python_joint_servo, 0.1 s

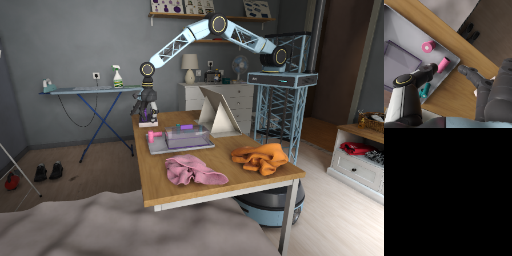R joints 14 64 -10 63 13 51 54, 886 -282 889, 5 0 -100, 16 -99 1, 47, tips 0 -36 175, 30 123 159, 0 34 178, -30 116 164. Torso joints 592. Base. Camera 1486 837 1223, -61 -73 -30, -77 64 0
arm.servo_j([0.242, 1.125, -0.183, 1.108, 0.234, 0.882, 0.942])
arm.gripper.move(0.047)
arm.move_thumb(0.000, -0.036, 0.175)
arm.move_index(0.030, 0.123, 0.159)
arm.move_middle(0.000, 0.034, 0.178)
arm.move_ring(-0.030, 0.116, 0.164)
torso.move(0.592)
base.move(0.000, 0.000, 0.000)

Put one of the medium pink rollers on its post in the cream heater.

arm.servo_j([0.174, 1.165, -0.211, 1.049, 0.247, 0.930, 1.075])
arm.move_index(0.030, 0.126, 0.156)
arm.move_middle(0.000, 0.035, 0.178)
arm.move_ring(-0.030, 0.121, 0.159)
